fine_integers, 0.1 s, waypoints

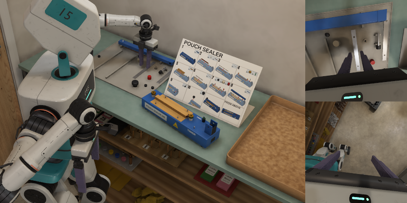R 260 -339 266, 0 0 -100, 0 -100 0, 128. L 254 636 42, 0 -1 -100, 92 -40 0, 34. Base. Camera 581 -1134 1250, -12 77 -63, 98 18 3
26045,-33941,26550,-31412,-4,-7,12800,25444,63633,4249,26181,17239,-85,3393,0,0,0

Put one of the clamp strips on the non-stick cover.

26051,-33986,26503,-31414,0,3,12800,25403,63690,3598,26355,17102,50,3394,0,6,3
